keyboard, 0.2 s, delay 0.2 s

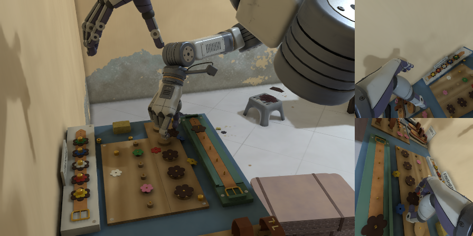R -26 519 852, 0 100 0, -37 0 -93, 25, tips 16 19 107, 16 74 108, 7 44 63, -10 41 57, -21 41 52. L -93 191 625, 0 100 0, 99 0 14, 96, tips 15 12 123, 21 -106 124, 4 -106 125, -13 -107 122, -28 -104 102. Base. Camera 546, -1 48 88, 100 1 0

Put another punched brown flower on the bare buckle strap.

R> d23 r1 s1 x15 little -1 1 -1
